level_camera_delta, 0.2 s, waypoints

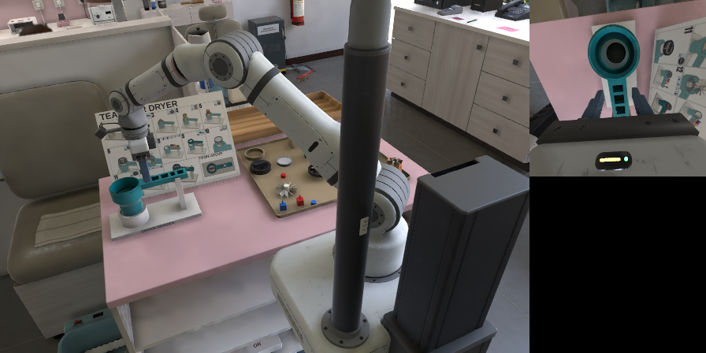R -385 607 952, -2 100 -2, -34 1 94, 50. Base. Camera 771, -4 56 83, 100 6 0

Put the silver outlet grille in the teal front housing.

R546483509500510500500 B500500500
